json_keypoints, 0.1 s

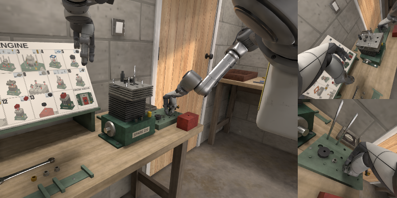R 625 -304 44, 0 0 -100, 100 -9 0, 1, tips 16 38 134, 17 62 135, 7 47 76, -11 43 68. L 594 194 353, 0 0 -100, -81 58 0, 66, tips 12 -10 134, 26 -92 135, 7 -92 135, -11 -44 71. Base. Camera 42 512 422, 64 -71 -29, -73 -68 6
{"right": {"points": [625.3, -304.2, 164.1, 615.0, -303.1, 44.1, 635.5, -305.0, 44.1], "thumb": [16.4, 37.5, 134.3], "index": [17.2, 61.7, 135.2], "middle": [6.8, 46.9, 76.1], "ring": [-10.7, 43.4, 67.6]}, "left": {"points": [593.3, 194.1, 472.8, 558.7, 219.1, 352.7, 628.7, 169.3, 352.9], "thumb": [11.9, -9.7, 133.8], "index": [25.6, -91.6, 135.4], "middle": [6.7, -92.1, 135.2], "ring": [-11.0, -43.5, 71.2]}, "base": [0.0, 0.0, 0.000]}

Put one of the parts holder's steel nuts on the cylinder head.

{"right": {"points": [625.3, -304.8, 167.0, 615.4, -303.8, 47.0, 635.3, -305.7, 47.0], "thumb": [17.2, 49.2, 130.8], "index": [18.8, 51.8, 131.9], "middle": [6.8, 46.9, 73.8], "ring": [-10.8, 43.4, 65.3]}, "left": {"points": [593.6, 193.8, 472.7, 558.8, 219.0, 352.7, 629.1, 168.9, 352.8], "thumb": [11.8, -9.3, 133.9], "index": [25.7, -91.5, 135.4], "middle": [6.6, -92.3, 135.3], "ring": [-11.0, -43.3, 70.7]}, "base": [0.0, -0.1, 0.000]}
